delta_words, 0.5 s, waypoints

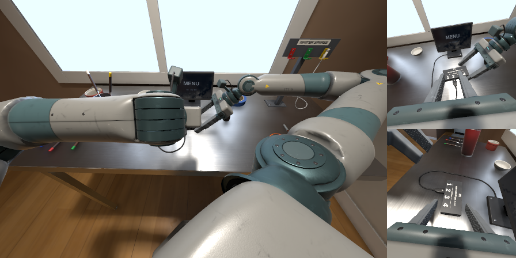R 15 411 435, -72 69 -6, -7 0 100, 88. L -45 295 348, 2 63 78, 100 0 -2, 42. Camera 432, 0 72 69, 100 0 0

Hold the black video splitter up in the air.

R left 3 down 2 near 1 tipaway 1 cw 1 close 17 L right 0
